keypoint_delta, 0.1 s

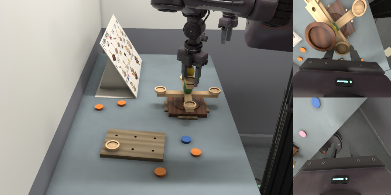R 407 592 1570, 0 100 0, 66 0 75, 43. L 177 591 1136, 1 100 1, 75 0 -66, 48. Base. Camera 764, 0 51 86, 100 -1 0

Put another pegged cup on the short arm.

R500500500 L499500500494500506509501493 B500500500
